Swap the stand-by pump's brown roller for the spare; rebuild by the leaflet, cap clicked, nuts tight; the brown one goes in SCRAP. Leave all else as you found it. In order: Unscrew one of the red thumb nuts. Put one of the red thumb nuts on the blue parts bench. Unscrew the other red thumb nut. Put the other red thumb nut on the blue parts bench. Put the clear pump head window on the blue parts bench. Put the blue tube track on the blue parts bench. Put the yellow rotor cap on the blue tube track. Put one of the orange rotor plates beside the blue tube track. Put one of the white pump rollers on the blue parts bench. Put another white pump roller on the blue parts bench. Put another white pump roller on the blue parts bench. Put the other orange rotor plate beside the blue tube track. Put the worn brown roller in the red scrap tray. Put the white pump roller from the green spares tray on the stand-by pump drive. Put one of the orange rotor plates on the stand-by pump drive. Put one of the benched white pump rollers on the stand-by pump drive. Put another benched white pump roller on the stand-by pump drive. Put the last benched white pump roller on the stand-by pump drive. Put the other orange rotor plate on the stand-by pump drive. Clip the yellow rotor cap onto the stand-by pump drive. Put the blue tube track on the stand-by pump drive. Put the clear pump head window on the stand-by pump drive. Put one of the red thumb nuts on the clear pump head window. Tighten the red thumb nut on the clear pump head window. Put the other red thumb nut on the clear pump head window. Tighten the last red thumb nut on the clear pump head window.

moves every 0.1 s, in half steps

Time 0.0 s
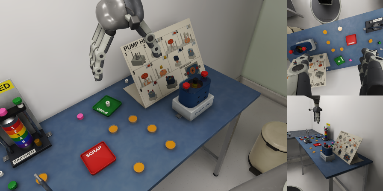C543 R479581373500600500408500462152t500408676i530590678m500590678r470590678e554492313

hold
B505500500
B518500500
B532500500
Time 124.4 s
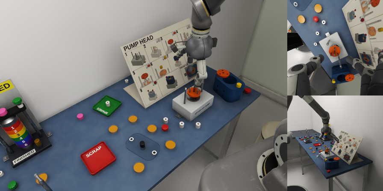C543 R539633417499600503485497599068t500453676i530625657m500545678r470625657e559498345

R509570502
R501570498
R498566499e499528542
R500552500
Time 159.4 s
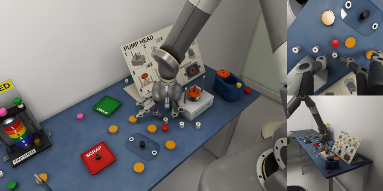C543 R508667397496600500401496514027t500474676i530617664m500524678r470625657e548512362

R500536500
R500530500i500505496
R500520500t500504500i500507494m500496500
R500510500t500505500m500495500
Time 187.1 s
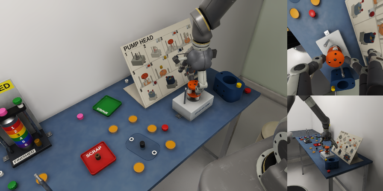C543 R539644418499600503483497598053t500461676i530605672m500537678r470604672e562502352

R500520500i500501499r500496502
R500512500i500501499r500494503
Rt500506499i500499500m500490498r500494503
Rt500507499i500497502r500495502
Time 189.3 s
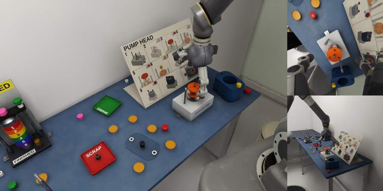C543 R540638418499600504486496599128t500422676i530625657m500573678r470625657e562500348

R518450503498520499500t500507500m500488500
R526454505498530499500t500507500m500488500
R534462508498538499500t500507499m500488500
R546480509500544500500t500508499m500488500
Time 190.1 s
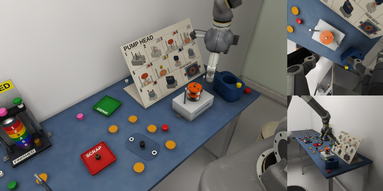C543 R558629421501600502543498590079t500440676i530625657m500542672r470625657e564497344

R557526510500548500500t500510500m500489488
R557528510500548500500t500510499m500490494
R556528509499548502500t500512491m500491498
R556530509500548500500t500512487m500494499
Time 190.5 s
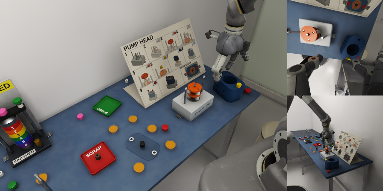C543 R570635423500600500574499568052t500452674i530625657m500528660r470625657e566500349

R556530509500548500500t500512484m500496500
R553528509500544500500t500511489e518518526
R551526508500540500500t500509494
R545524506500532500500t500507499
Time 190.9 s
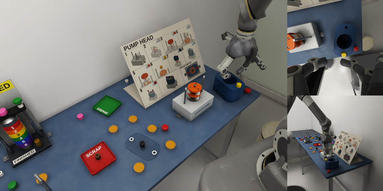C543 R582642426500600500592500538034t500467657i530625657m500524660r470625657e569504355

R538520506500524500500t500505501
R529516504500516500500t500504501
R523512502501510498500t500503500
R518508503
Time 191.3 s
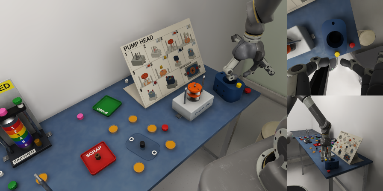C543 R589646427500600500597500525029t500472658i530625657m500524660r470625657e571507359

R509504502
R504502501
hold
hold
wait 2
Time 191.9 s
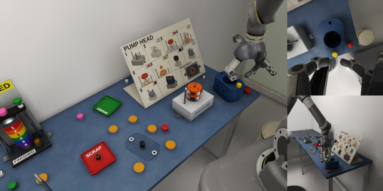C543 R591646427501600500597499525028t500473658i530625657m500524660r470625657e572508359

R500510500
R502522501
R502532501
R502536501
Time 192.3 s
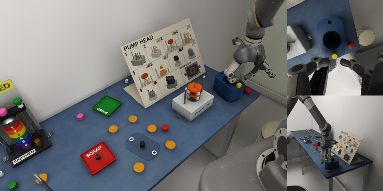C543 R591650427501600500597499525028t500473658i530625657m500524660r470625657e572510362

R500532500
R500520500502500501500
R500510500
R500504500
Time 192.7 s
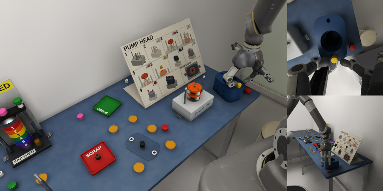C543 R591656427500600500597500525028t500473658i530625657m500524660r470625657e573512364

hold
hold
Rt500504500m500495500
hold
Rt500504500m500495500
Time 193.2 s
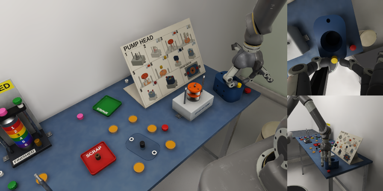C543 R591656427500600500597500525022t500475658i530625657m500521660r470625657e573512364

Rt500504500m500495500
Rm500495500
Rt500504500m500495500
Rt500504500m500495500
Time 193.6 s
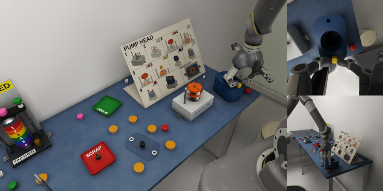C543 R591656427500600500597500525014t500478658i530625657m500516660r470625657e573512364

Rt500500499m500497499r500499500
Rt500502498i500497503m500495497r500496503
Ri500495504r500493506
R498492499t500504498i500495504m500494497r500495504
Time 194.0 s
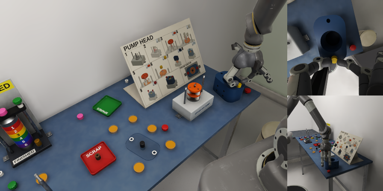C543 R591656427500600500597500525012t500479658i530623658m500515660r470622659e573512364

R498474499i500496503r500494505
R485456496i500494505r500494505
R460444493499502502500t500505498i500492506m500494497r500493505
R436446489499504502500m500493497r500493504
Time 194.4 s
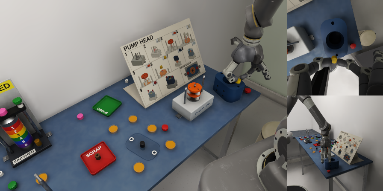C543 R587647427499600500597501524012t500479658i530615665m500514660r470614666e570507359

R418456486499504502500
R409468485499504502500t500506497i500495503m500491496r500494504
R408476483499504502500t500507496i500494504m500490495r500495503
R406480485499504502500i500493504m500489494r500494504
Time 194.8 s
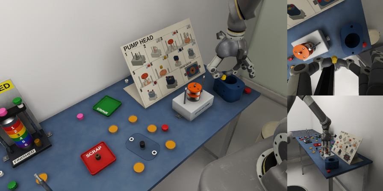C543 R570640423499600500598501521012t500479658i530609669m500514660r470607670e562502351

R405484484498506503500t500508496i500493504m500488494r500493504
R405490484i500494503r500493504
R409498485499504502500i500494503r500494503
R427510488t500509495i500494503r500495502
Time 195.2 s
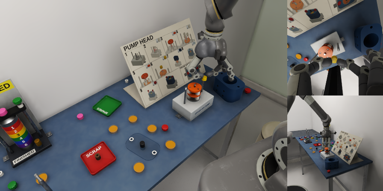C543 R547637419498600499598502517012t500479659i530601673m500514660r470599675e554500347

R452522491500502503500
R478524496i500496502r500498501
R493518500
R499508502
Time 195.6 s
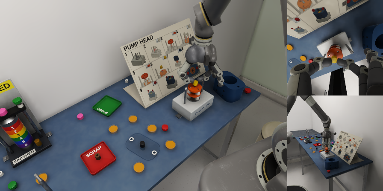C543 R540641418497600499599503516012t500480658i530596676m500514661r470595676e551502349

hold
hold
R501500498
hold
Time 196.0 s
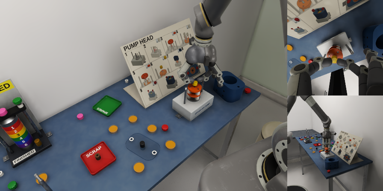C543 R540641418496600500599504516012t500480658i530595676m500514661r470595676e551502349

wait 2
R502502501
R500506503
R499510502e506506509
R500514500
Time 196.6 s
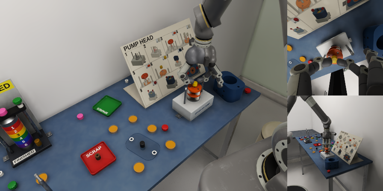C543 R540643418496600500599504516012t500480658i530595676m500514661r470595676e552502351

hold
hold
hold
R500500500
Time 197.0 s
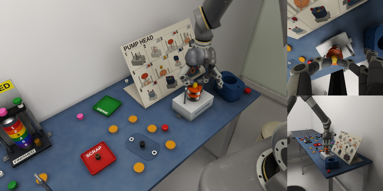C543 R540644418496600500599504516012t500480658i530595676m500515661r470595676e552503351

hold
hold
R500508500
R501516498
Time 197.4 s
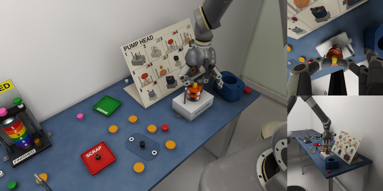C543 R540644418496600500599504516012t500480658i530595676m500515661r470595676e552503351

R503524500
R503530500
hold
hold
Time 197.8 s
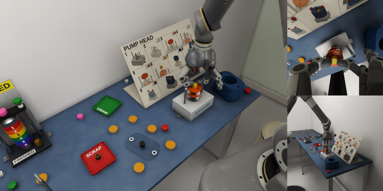C543 R540645418496600500599504516013t500479657i530595676m500515658r470595676e552503352

R501514498
R501504498
R500498500
R500492500
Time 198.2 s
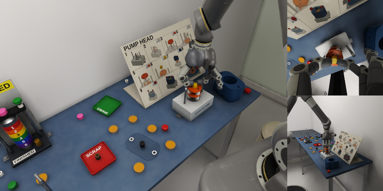C543 R540645418496600500599504516012t500479658i530595676m500515660r470595676e552503352

hold
Rm500487493r500499500
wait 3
Rt500514492i500503498m500478486r500505498
R502500501m500479487r500504498
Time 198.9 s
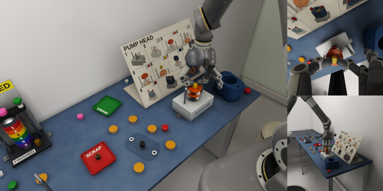C543 R540644418496600500599504516011t500480659i530596675m500514661r470596675e552503351

Rt500505497i500501500m500492496r500501500
Rt500499500i500498501m500501500r500497501
Rt500498500m500503500
R500500500t500496500m500504500
Rt500495500m500505500
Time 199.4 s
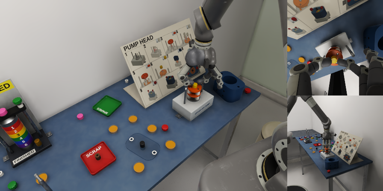C543 R540644418496600500599504516014t500478659i530595676m500516661r470594676e552503352

Rt500495500i500514493m500508500r500513493
Rt500497499i500517491r500517491
Ri500516490r500521488
Ri500515489r500514491
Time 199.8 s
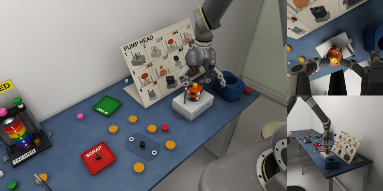C543 R540644418496600500599504516027t500474658i530610668m500524661r470611667e552503352

R501496498i500513490m500500499r500511492
R501480498i500510492r500509493
R500462500
R500458500i500503498
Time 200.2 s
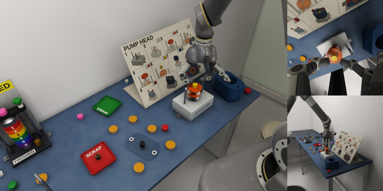C543 R540641418496600500599504516027t500473658i530623658m500524660r470623659e552501349

R500466500
R500482500
hold
hold
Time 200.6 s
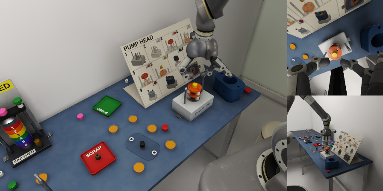C543 R540635418496600500599504516027t500473658i530625657m500524660r470625657e553499346

hold
Rt500498503m500503503
Rt500484514m500517513
Rt500464521m500541520
Rt500448516m500551515
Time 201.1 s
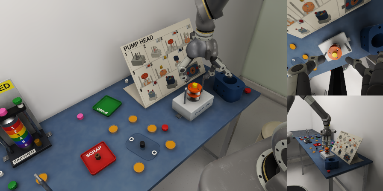C543 R540635418496600500599504516079t500450675i530625657m500552678r470625657e553500346

Rt500453506m500543505
Rt500468498m500529498
Rt500483496
hold
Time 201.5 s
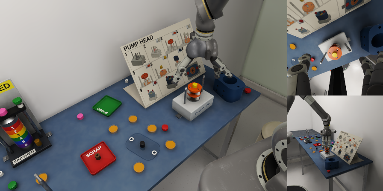C543 R540635418496600500599504516152t500410677i530625657m500590678r470625657e553500346

hold
R510488500t500506500m500491500
R526480502500498500500t500511500m500488500
R556490505498492499500t500511499m500489499
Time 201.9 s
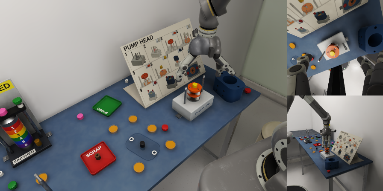C543 R544633418497600500598503518140t500417677i530625657m500580679r470624657e554499345

R586508509500488497500t500509499m500490499
R597522517501486498500t500507500m500489500
R598528523501484498500t500506500m500488500
R591530535500484497500t500506500m500489500
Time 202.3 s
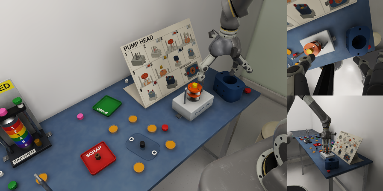C543 R565638423498600499596502529118t500425676i530625657m500567678r470624657e561501350

R586532549500484497500t500507499m500495500
R579532559502484497500t500508499m500496500
R570530560502486497500t500508500
R551528548501490498500t500501501m500491501
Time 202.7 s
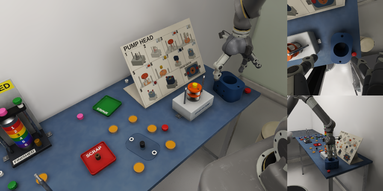C543 R582645436499600499592501540105t500434676i530625657m500562678r470624657e568509362

R534528535t500514501i500497503m500471498r500497503e524528531
R517520518t500503500i500500499m500501500r500500499
R506512505i500501499
R502504501i500502498r500503497
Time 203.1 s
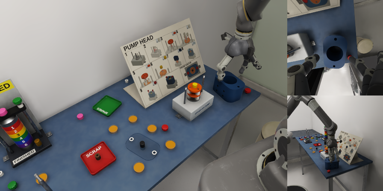C543 R585649439499600499591501541097t500437677i530625657m500558679r470620661e571514367

R500500500501500498500
hold
hold
Rr500505496
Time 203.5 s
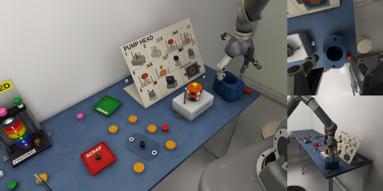C543 R585649439500600500591500541101t500437676i530625657m500561678r470622660e571514367

hold
Rr500502498
hold
R500502500
R499512502
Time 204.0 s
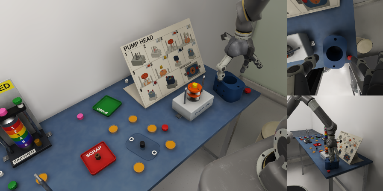C543 R585649439500600500591500541100t500437676i530625657m500561678r470625657e571514367

R497526500
R497538500
R500542500
R500536500
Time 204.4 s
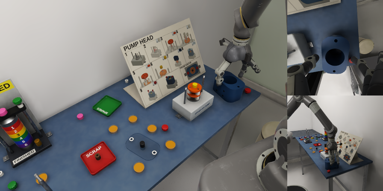C543 R585656439500600500591500541100t500437676i530625657m500561678r470625657e571518370

R500524500t500504500m500496500
R500512500t500512500m500488500
R500504500
Rm500495500
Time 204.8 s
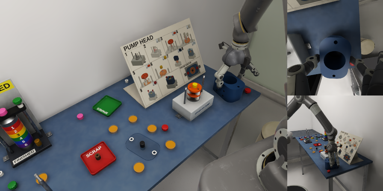C543 R585660439500600500591500541087t500443676i530625657m500554678r470625657e571520372

Rt500494500
Rt500509499i500496503m500476496r500496503
Rt500526496i500493506m500453488r500493506
Rt500540491i500493506m500440477r500493506
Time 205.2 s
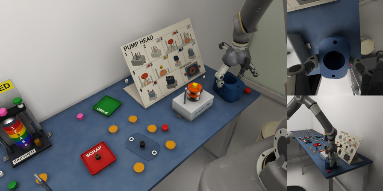C543 R585660439500600500591500541079t500445676i530620661m500547678r470620661e571520372

R498496499t500536493i500492506m500447482r500492506
R498478499t500535493i500492506m500450484r500492506
R500454500t500529495i500492506m500457488r500492506
R497422500t500524497i500492505m500463492r500492505
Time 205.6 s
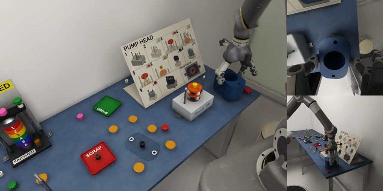C543 R585654439500600500591500541079t500445676i530611668m500548678r470611668e571517370

R491400496t500521497i500492505m500467493r500492505
R483392492500498500500t500519498i500492505m500469494r500492505
R476398489500494500500t500518498i500492505m500470494r500492504
R466412485500470500500i500493504m500471494
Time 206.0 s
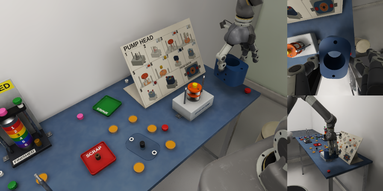C543 R581632437500600501589499545080t500445676i530601674m500548678r470600674e568507358

R457422481498442499500r500496502
R445432474497418500500m500470494r500495502
R433442470499404502500
R425458467500400500500
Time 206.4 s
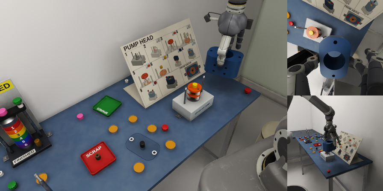C543 R568618431500600501543499590080t500445676i530598675m500548678r470595676e567499347

R422470464500398500500
R419480462498398499500
R419486462498400499500
R422494464499408502500t500527496m500458489r500501500e500492483
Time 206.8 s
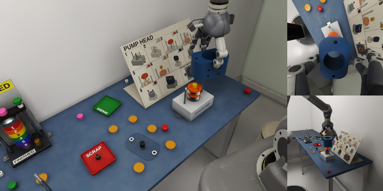C543 R550615423501600501467499594080t500445676i530598675m500548678r470595676e565495339

R430500467499420502500t500541490m500441477r500502499
R451514476499446502500t500543490m500439475r500501500
R468522486499472502500i500499500m500439475
R485520494t500544489r500499500
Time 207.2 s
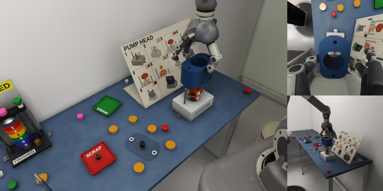C543 R540618418500600501437499577078t500445676i530598675m500547678r470596676e565495339

R497510498i500498500
R500502500
Ri500498501
R500496500500500500500
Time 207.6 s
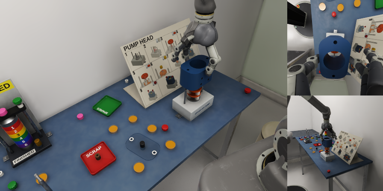C543 R539620418499600500437499577078t500446676i530595676m500547678r470595676e565495340

hold
hold
R500500500
R499504502
R497510500
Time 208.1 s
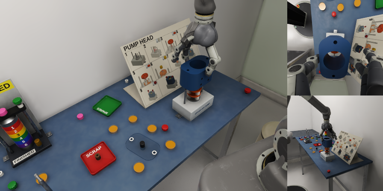C543 R539621418499600500436499577078t500446676i530595676m500547678r470595676e565495340

R498514499
hold
R500500500
hold
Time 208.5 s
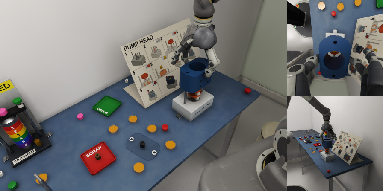C543 R539623418499600500436499577078t500446676i530595676m500547678r470595676e565496342

hold
R500516500
R501536498
R501550498
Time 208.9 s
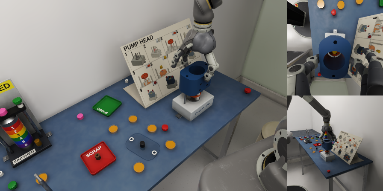C543 R539628418499600500437499577078t500446676i530595676m500547678r470595676e565497344

R500556500
R500558500
R500554500
R500540497
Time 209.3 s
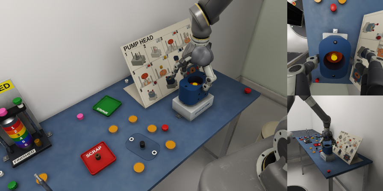C543 R539642418499600500436500577078t500446676i530594676m500547678r470595676e564502352

R500526497t500533494m500451485
R501512498t500511499m500482498
R500504500t500499500m500501500
Rt500499500m500502500
